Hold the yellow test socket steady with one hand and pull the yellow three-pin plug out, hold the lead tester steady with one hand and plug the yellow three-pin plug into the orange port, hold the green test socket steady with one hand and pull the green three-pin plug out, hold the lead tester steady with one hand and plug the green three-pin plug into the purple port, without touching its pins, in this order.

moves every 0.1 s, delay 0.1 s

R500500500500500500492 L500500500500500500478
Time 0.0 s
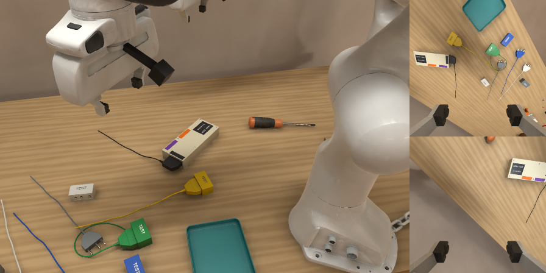C542 R492590477500600500452500412080e606508501 L463583364500600500452500412080e576495349

R501502496500499501500 L501502500500499499500
R501506490501497502500 L503507501499497498500
R503512478502494503500 L506514502497493495500
R505519467503491505500 L509522503496490492500
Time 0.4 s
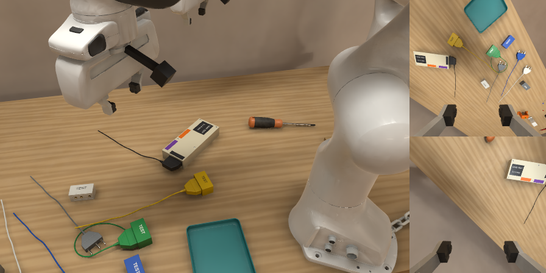C542 R492591474498600501455500411072e606508501 L464585365502600499455500411058e575495349

R507522459503488507500 L511528503496488491500
R507524456503487507500 L513530504496487490500
R507524455502487508500 L513529504497486489500
R507525455502487508500 L513529504498486489500
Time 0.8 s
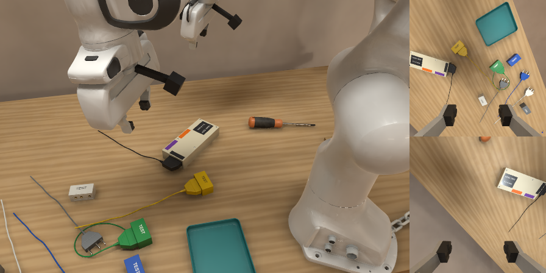C542 R495601456488599504471500404072e605509496 L469597367518598495473500404058e568494352

R507525455502487508500 L513530504498487489500
R508525455501488508500 L513530505499487489500
R508525455500488509500 L512529505499486488500
R507524454500487509500 L512529505500486488500
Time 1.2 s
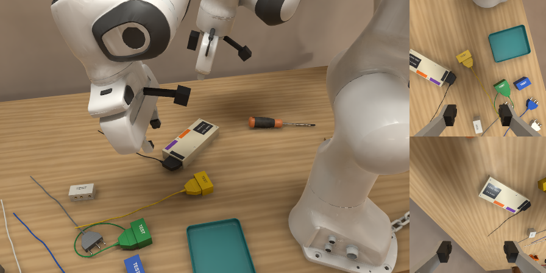C542 R498612437476597503490500401072e603512490 L474610368535594498494500400058e557495353

R507525454500487508500 L513530504501487489500
R507525454500487508500 L513529504501487489500
R507525455499487509500 L512529505502486489500
R507525455498487509500 L512529505502486489500
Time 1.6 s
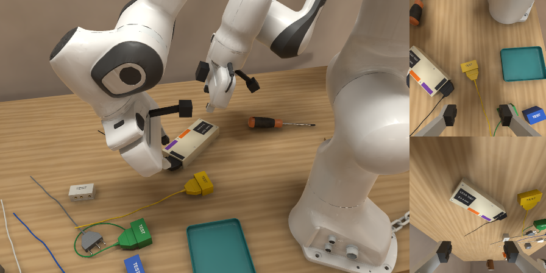C542 R501623417464593497510500400072e599519482 L480623371550586508515500401058e543497354

R507525455498487508500 L512529505503487489500
R506524455498487508500 L512529506504487489500
R506525455498487508500 L513532505503488491500
R506525455497488508500 L513534505502491494500
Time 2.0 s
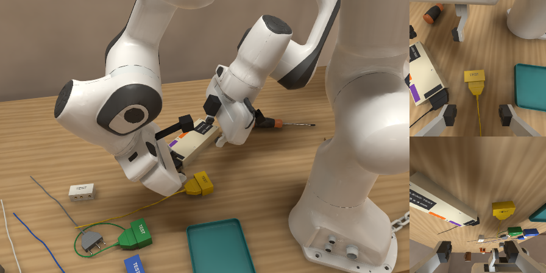C542 R504634397455588487529500404072e596528471 L485636373561576523535500406058e530502354

R503528463497490507500 L511530505502495497500
R496532475498494505500 L507520503
R492529488 L504510501
R493520494499499501500
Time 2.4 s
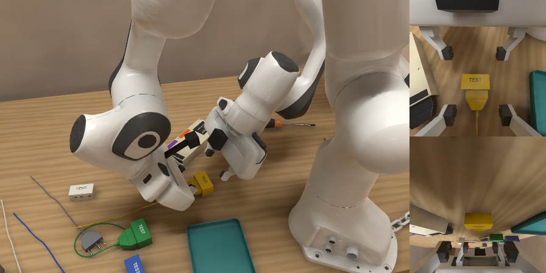C542 R504647383451584479541501409072e594542461 L489647375562573528541500409058e520507355

R494509498
R497504501 L500500500
hold
R500500500
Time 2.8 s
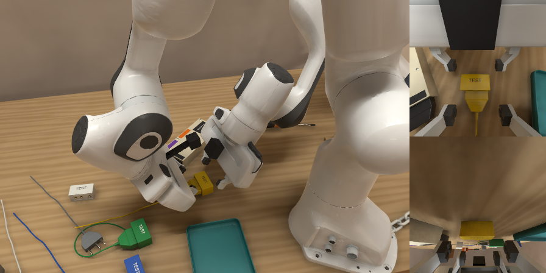C542 R503650382451584478541500409072e592548459 L490648375562573528541500409058e519507355

hold
hold
R497503500 L501504501
R495507499 L503509502
R493512498500501500500 L505515504500501500500
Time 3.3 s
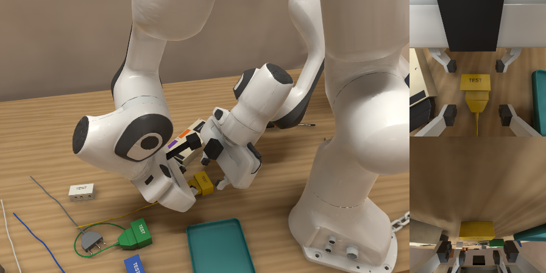C542 R502651382450584478541500409072e592548459 L490649375562573528541500409058e519508355

R492513496 L506518504
R493512497 L506516503
R495508498 L504511501
R497504499 L502506501
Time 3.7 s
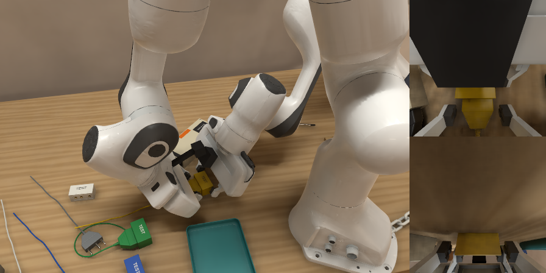C542 R499656380450584478541500409072e590555459 L492656376562573528540500408058e514511356

hold
hold
hold
R500500499500500500472 L500500500500500500473
hold
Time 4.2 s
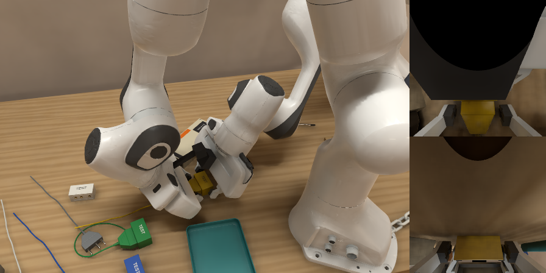C542 R498657380450584478540500409072e589556458 L493657377562573528540500408058e513512357

R501500500
hold
hold
hold
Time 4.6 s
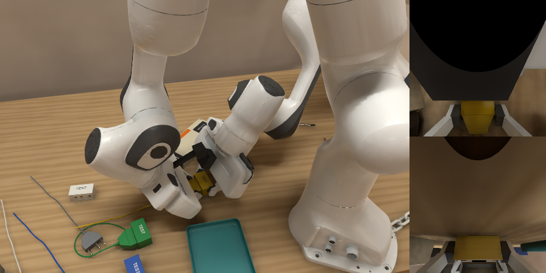C542 R499657380450584478540500409055e589556458 L493657377562573528540500408041e513512357

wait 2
R501501500 L498499499
R502502500 L495499499500500501500
R503504500501500499500 L492499498
R504504500 L490499497500499502500
R505503500 L488499496
R504502501500499500500 L486499495
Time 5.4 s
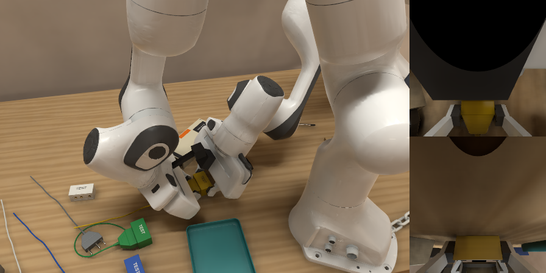C542 R498657380450584478540500408055e589557458 L492657376562573528540500408041e513512356

R503501501 L485499494500500500500
R502500500 L488500494
L493500496500500499500
L495500497
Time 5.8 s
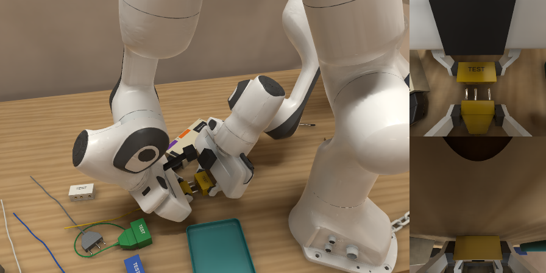C542 R499657380450584478541500409055e589556458 L487657374562573528540500408041e511513356

hold
hold
hold
R500500500500500500510
R500500500500500500509
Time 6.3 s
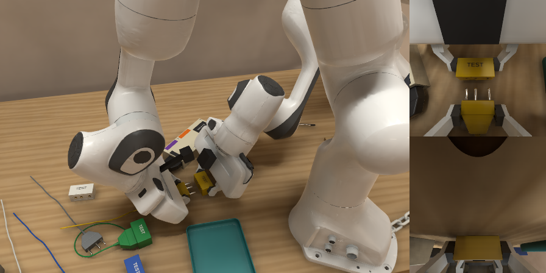C542 R498657380450584478541500409055e589556459 L486657373562573527540500408041e511514355

hold
hold
R500499500 L499499500
R501496501 L498494500
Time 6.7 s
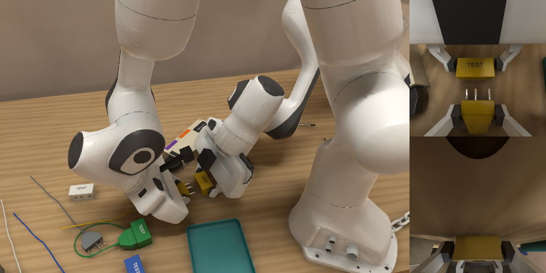C542 R498657380450584478541500409064e589556459 L486657373562573527540500408041e511514355

R503491502 L496488501500501500500
R505482504501500500500 L494482510500506500500
R506477509503499500500 L492480521500512500500
R503476521507498500500 L493484531500517500500
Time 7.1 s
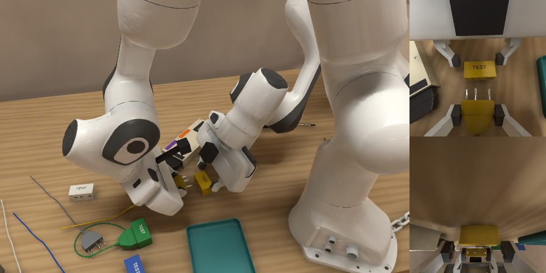C542 R500653381450584478541500409064e590552459 L484652375563573525537500407041e513512356

R500480533512496499500 L494491535500519499500
R497486539515495499500 L495496537500519499500
R497492539515495500500 L494497537500519500500
R498496539515494501500 L493498537500519500500
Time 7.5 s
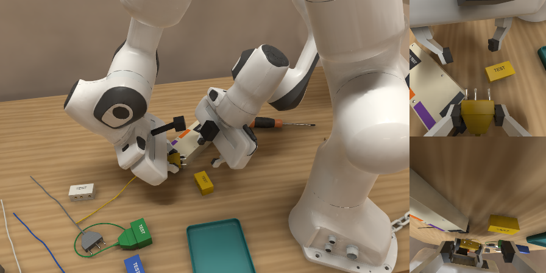C542 R500644395451587490547517413064e592539464 L481647392568573505507500400041e514513363

R497497539515494502500 L493500537500518500500
R496501536515495503500 L494501536501518500500
R496505532513495503500 L494501536501519500500
R497509521508497501500 L493502536500519500500
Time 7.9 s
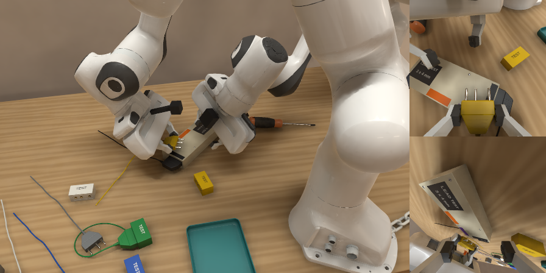C542 R498643411448585504553537423064e595533467 L478647408567573485478500402041e510518371

R497511509 L493504537500519500500
L494506535500518500500
R499502501 L495507533500517500500
R500499500500500501500 L496506525500512500500e494516514
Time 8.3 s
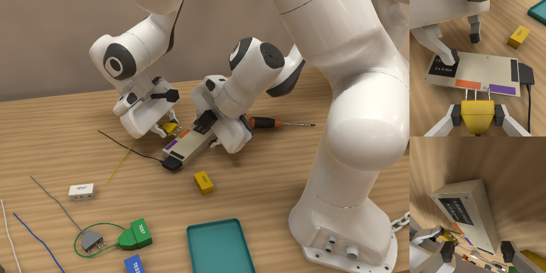C542 R498647415447585507554540426064e594535466 L475649423560573467451501413041e507525381

L497503515500507500500
L498501506500503500500
hold
L500501500
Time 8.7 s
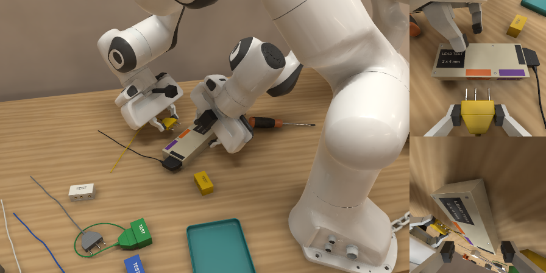C542 R498647416447584507554541426064e594534466 L474650429556573461443500418041e506530386

hold
R500500500500500500470 L500501500
L501505499
R500501500 L502511498500501500500
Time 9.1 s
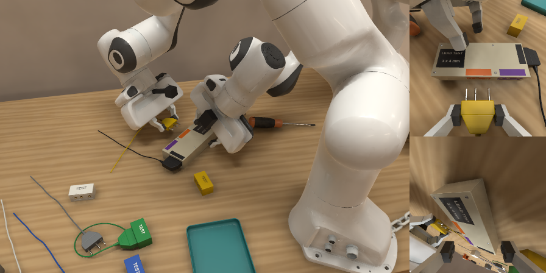C542 R498647416447584507554541426064e594534466 L474650429556573461443500418041e506531386

R499505500 L504514497
R498510501 L505513497
R497513502 L504507497
R496512502 L504502497
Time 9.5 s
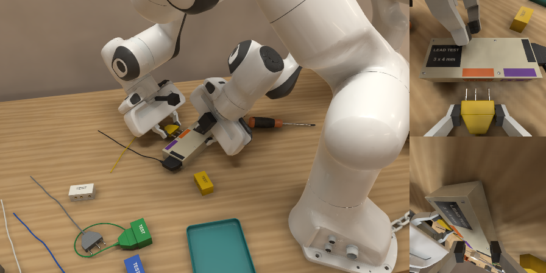C542 R497650416447584508554541426034e594536466 L476656428556573460442500418041e504533387

R497507501
R499504501
R501505502
R502506502500500499500
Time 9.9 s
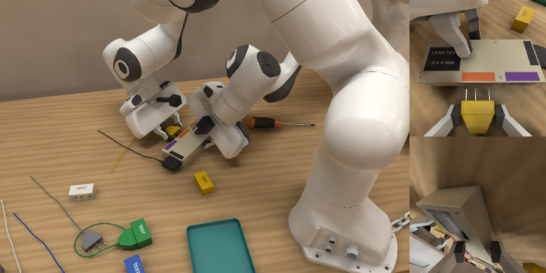C542 R496652416446584507554541426034e592539465 L476656427556573461442500418041e505532386

hold
hold
L501500499
L501500498
L502500498501500501500
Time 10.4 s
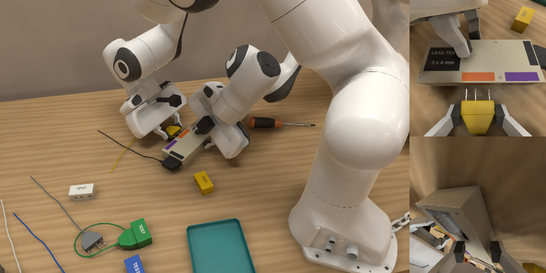C542 R496652416447584507554540426034e592539465 L476656427556573461442500418041e505532386

L503500498
L504500497
L505500496
R501506503 L505500496
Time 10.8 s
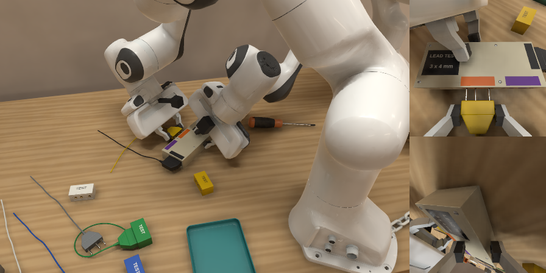C542 R496652416447584507554541426034e592539465 L478656426555574461442500418041e505530386

R501505504501501499500 L505500497
L504500497
hold
hold
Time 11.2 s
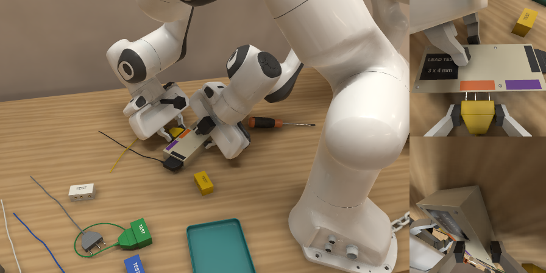C542 R497652416447584508554541426034e593539465 L479656425555574461442500418041e506529385

R497505506 L505501496499500498500
R496504508500501500500 L509502494499499498500
R494504511500502500500 L510502494499499498500
R491503514501503500500 L511503493498500497500
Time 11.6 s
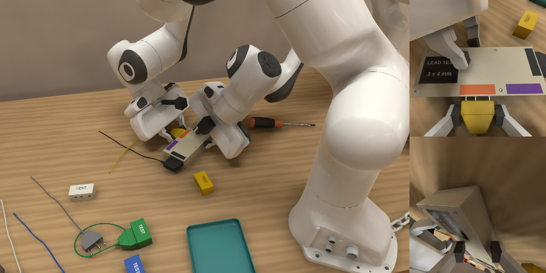C542 R497652416447584508554541426035e593538465 L480656424556574462443500418041e506529385

R490503515 L512504493
R490503515501503501500 L511504493
L511504493
R490503514 L510504493
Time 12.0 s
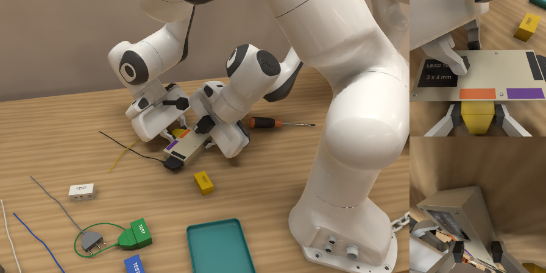C542 R496652417447585507554540426037e592538465 L481656424556573462444500417041e507528385

R493504510502502501507 L507503495499501498500
R496505505501502500500 L504501497500500499500
R499505502501501500500 L501500498500500500500
R501506499 L499500500501500500500
R501506500
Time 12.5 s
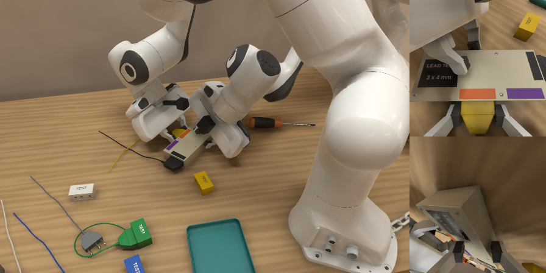C542 R497652417447585507554540426036e592538465 L481656424556573462443500417041e507528385

R500506501 L500500500500500500500
hold
hold
R500500500500500500500
hold
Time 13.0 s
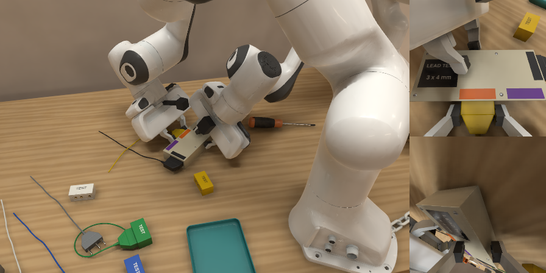C542 R497652416447584508554541426036e593539465 L481656424556573462443500418041e507528385

hold
hold
R500500500
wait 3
R500500500500500500514 L500500500500500500510
L500500500500500500507
hold
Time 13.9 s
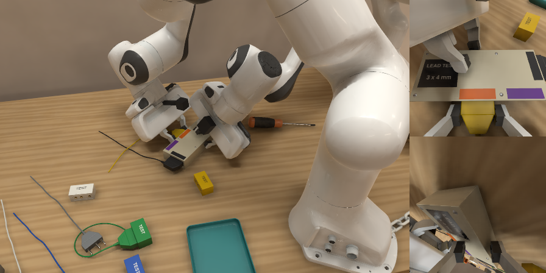C542 R497652416447584508554541426034e593538465 L481656424556573462443500418041e507528385

hold
L500499500
R501498500 L499495501
R502494500500499500500 L497489502
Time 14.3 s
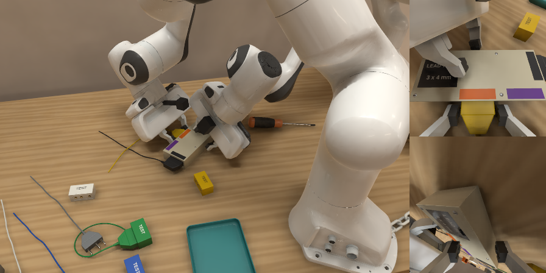C542 R497652416447584508554541426048e593538465 L481656424556573462443500418048e507528385

R503483497499498500500 L493478504
R504475491498498499500 L490471501500498500500
R501478476493498498500 L487475484500493500500
R498488462489498496500 L486486464500487499500
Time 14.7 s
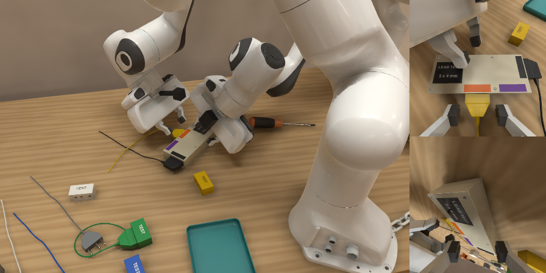C542 R498646415447584505556540427048e594534467 L478647425556574462444500417048e509524383

R496497454486498495500 L486494454500484499500
R494500451484497495500 L487496453500484500500
R494503451484496496500 L487497452500483500500
R493503451484496497500 L487498452500483500500
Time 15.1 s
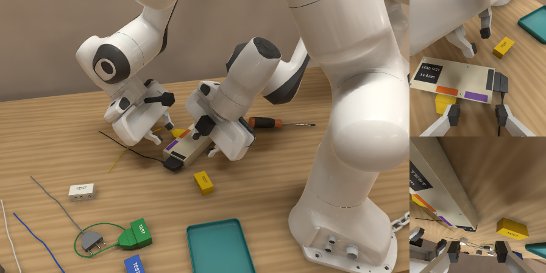C542 R496643396453587487560521423048e589540469 L472643407563574475463501407048e510519374

R493506454486496497500 L487498452500484500500
R493509463488496498500 L487497452499484499500
R495511478492498499500 L487497452499483499500
R496512491 L487498453500484500500
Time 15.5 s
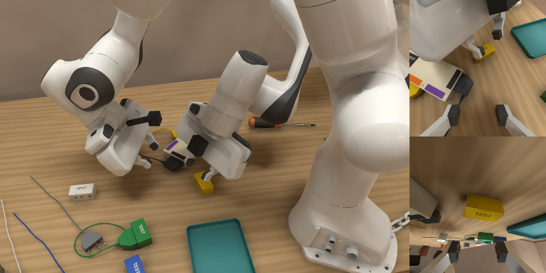C542 R494645376459585467565502424048e583554468 L467642386568573492488500401048e510516364

L487498453500484500500
R500503500 L487498452500484500500
L487498452500484500500
L487497453499484500500
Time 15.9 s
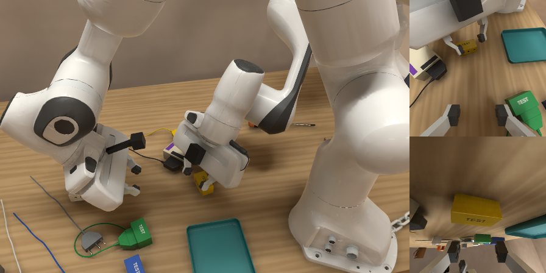C542 R492648374459584464566500424048e582559467 L461641365568573509513501401048e509516355

L487498453499483500500
L488500455500484500500
L493510465500488500500
L499518479500492500500
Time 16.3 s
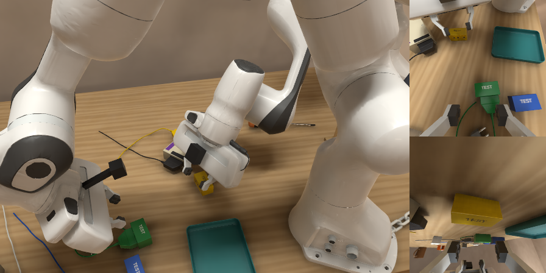C542 R493648374459584464566500425048e582559467 L455640345563573526538500407048e507517347

L504520491
L503514498500499500500
L502507502
hold
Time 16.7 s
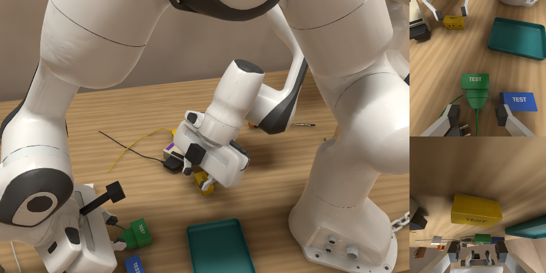C542 R493648374459584464566500425048e582559467 L456647339561573531545500411048e503521344

R500500500
hold
hold
hold
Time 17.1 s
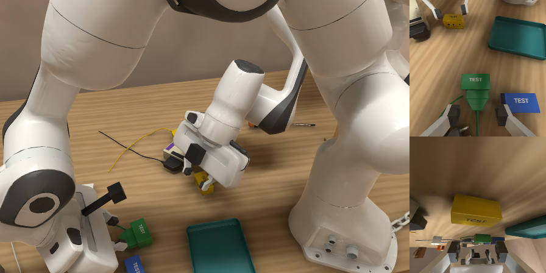C542 R493648374459584464566500424048e582559467 L456648339561573531545500410048e503521344

L502504501
L503509503
L505515504
L506518505
L506516504
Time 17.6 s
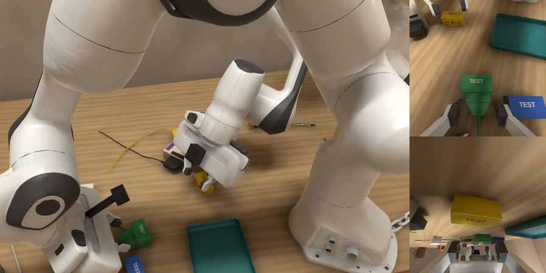C542 R493648374459584464566500424048e582559467 L457650340561573531545500410048e502523344

L504512502
L501505500
hold
L500500500
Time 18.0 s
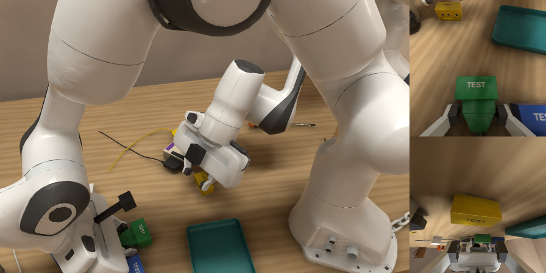C542 R493648374459584464566500424048e582559467 L459657341561573531545500410048e500525344

hold
L500500500500500500483
hold
hold
hold
